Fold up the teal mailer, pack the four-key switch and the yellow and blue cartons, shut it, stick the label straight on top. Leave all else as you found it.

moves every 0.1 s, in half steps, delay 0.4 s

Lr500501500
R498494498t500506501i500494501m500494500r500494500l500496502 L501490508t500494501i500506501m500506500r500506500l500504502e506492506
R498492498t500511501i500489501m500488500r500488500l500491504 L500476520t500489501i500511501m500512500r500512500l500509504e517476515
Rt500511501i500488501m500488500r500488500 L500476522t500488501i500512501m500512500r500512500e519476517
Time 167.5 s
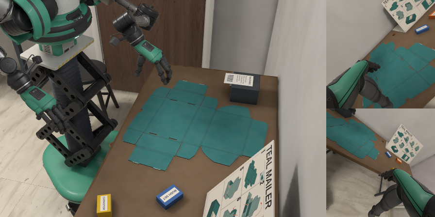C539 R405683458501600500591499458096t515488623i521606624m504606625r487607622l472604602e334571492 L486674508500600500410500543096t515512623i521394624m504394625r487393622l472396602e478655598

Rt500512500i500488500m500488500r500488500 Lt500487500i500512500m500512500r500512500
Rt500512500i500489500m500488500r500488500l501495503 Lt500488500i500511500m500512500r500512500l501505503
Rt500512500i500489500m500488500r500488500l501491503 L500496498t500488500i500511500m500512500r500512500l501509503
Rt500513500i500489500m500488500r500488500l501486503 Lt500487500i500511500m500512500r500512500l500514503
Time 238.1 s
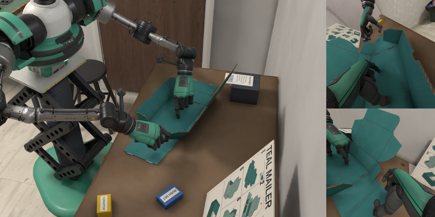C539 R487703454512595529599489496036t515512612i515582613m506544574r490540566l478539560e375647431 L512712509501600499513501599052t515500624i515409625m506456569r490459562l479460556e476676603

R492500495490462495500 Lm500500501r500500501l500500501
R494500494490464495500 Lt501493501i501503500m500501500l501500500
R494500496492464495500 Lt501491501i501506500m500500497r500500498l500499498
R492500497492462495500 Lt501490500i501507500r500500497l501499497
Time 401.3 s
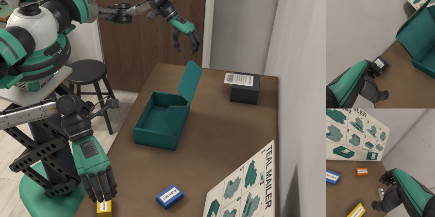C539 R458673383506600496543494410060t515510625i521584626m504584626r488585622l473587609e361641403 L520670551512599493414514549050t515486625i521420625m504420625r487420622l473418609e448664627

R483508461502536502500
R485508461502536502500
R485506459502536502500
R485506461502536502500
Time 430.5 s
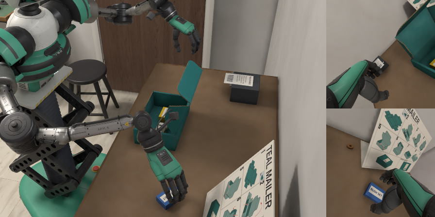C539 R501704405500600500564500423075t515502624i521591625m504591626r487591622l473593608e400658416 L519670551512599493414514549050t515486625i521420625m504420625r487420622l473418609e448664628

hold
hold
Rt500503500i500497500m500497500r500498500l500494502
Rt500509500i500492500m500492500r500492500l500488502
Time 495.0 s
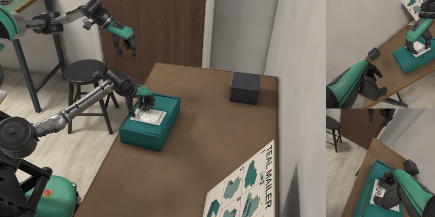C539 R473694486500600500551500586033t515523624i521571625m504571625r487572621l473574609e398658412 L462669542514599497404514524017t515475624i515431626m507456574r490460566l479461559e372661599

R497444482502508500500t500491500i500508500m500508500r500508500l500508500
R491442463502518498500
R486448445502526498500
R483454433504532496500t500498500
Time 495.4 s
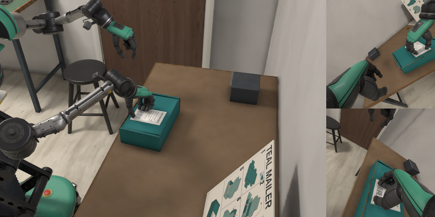C539 R473693485500600500551500586034t515523624i521571625m504572625r487572621l473574609e398657411 L462669542514599497404514524017t515475624i515431626m507456574r490460566l479461559e372661599

R482458427504534496500
R482458427504534498500
R480456427504534498500
R480460427502534498500e465482442
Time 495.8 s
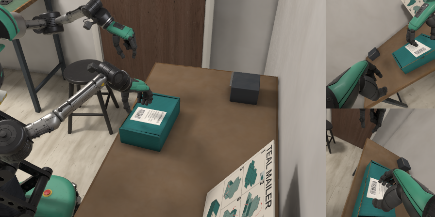C539 R470681476502600502564497577050t515514624i521579625m504579625r487580621l473582609e395654399 L461669542514599496404514524017t515475624i515431626m507456574r490460566l479461559e372661599

R480466423502532498500
R480474419502530498500
R477484413502528498500
R475492410502526498500
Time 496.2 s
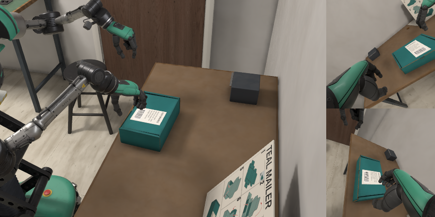C539 R466672461506600504581493558050t515514624i521579625m504580625r487580621l473582609e388652386 L462669542514599496404514524017t515475624i515431626m507456574r490460566l479461559e372661599

R475500408502524498500
R473504406500522498500
R473506404500522498500
R472506402500522498500e426476456
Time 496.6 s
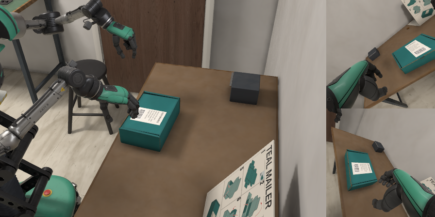C539 R462667443509600504592490539050t515514624i521579625m504580625r487580621l473582609e377650374 L462669542514599496404514524017t515475624i515431626m507456574r490460566l479461559e372661599

R473506404500522498500
R473506410502522498500
R484506443502514498500
R494502480
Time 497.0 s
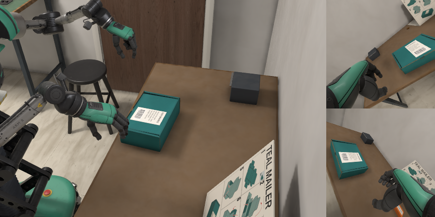C539 R456668423512599503597487522050t515514624i521579625m504580625r487580621l473582609e361647363 L462669542514599496404514524017t515475624i515431626m507456574r490460566l479461559e372661599

hold
hold
hold
hold
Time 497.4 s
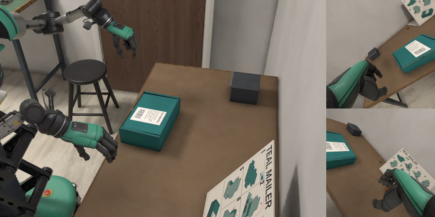C539 R452669407515599502598485510050t515514624i521579625m504580625r487580621l473582609e351644359 L461669542514599496404514524017t515475624i515431626m507456574r490460566l479461559e372661599

L496496500
hold
hold
hold
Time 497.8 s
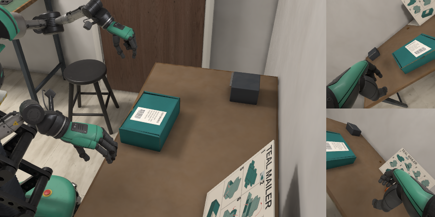C539 R452669408514599502598486510050t515514624i521579625m504580625r487580621l473582609e351644359 L462669542514599496404514524017t515475624i515431626m507456574r490460566l479461559e372661599

hold
hold
hold
hold
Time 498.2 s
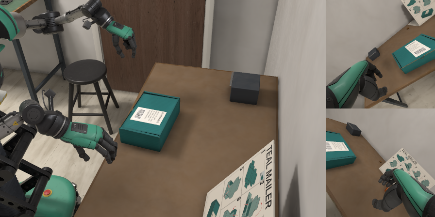C539 R452669408514599502598486510050t515514624i521579625m504580625r487580621l473582609e351644359 L461669542514599496404514524017t515475624i515431626m507456574r490460566l479461559e372661599

hold
hold
hold
hold
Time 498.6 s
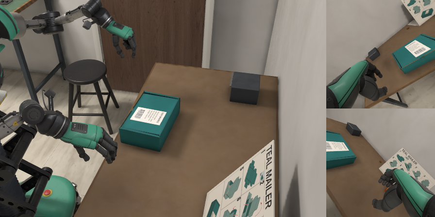C539 R452669408514599502598486510050t515514624i521579625m504580625r487580621l473582609e351644359 L461669542514599497404514524017t515475624i515431626m507456574r490460566l479461559e372661599

hold
hold
hold
hold
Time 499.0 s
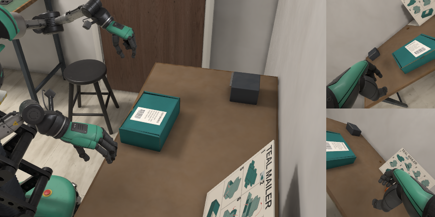C539 R452669408514599502598486510050t515514624i521579625m504580625r487580621l473582609e351644359 L461669542514599497404514524017t515475624i515431626m507456574r490460566l479461559e372661599

done
